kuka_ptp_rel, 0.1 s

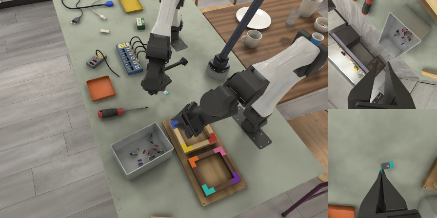R joints 48 32 80 67 89 34, 292 -4 848, 0 1 -100, -24 97 1, 1. L joints -2 -15 112 38 66 28, 397 226 1007, 67 -37 -64, -10 81 -58, 19. Camera 666 521 1663, -33 -45 -83, -86 51 7

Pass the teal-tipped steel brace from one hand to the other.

R: PTP_REL {A1 0.01, A2 -0.66, A3 -0.64, A4 1.19, A5 0.00, A6 0.00}
R: GRIP(0.0)
